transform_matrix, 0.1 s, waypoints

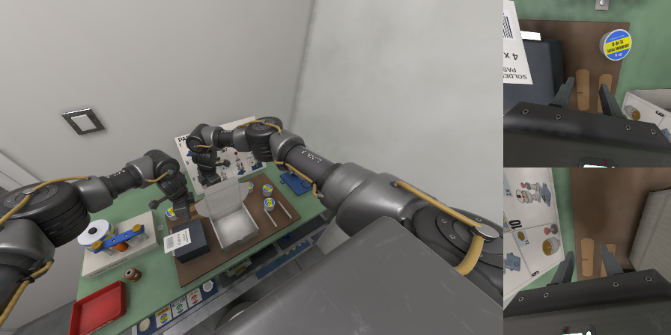R 626 -100 90, 4 3 -100, -97 -26 -4, 47. L 572 26 79, 8 0 -100, 98 -20 7, 47. Base. Camera 122 -38 710, 62 -33 -71, -47 -88 0
right matrix: 0.258 -0.966 0.037 0.626 -0.966 -0.257 0.027 -0.100 -0.017 -0.042 -0.999 0.090; gripper: 0.047
left matrix: 0.197 0.977 0.076 0.572 0.980 -0.197 -0.004 0.026 0.011 0.075 -0.997 0.079; gripper: 0.047
base: 0.000 0.000 0.000

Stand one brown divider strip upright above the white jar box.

right matrix: 0.043 -0.999 0.004 0.629 -0.999 -0.043 0.004 -0.086 -0.003 -0.004 -1.000 0.063
left matrix: -0.027 1.000 0.000 0.567 1.000 0.027 -0.004 0.022 -0.004 0.000 -1.000 0.062
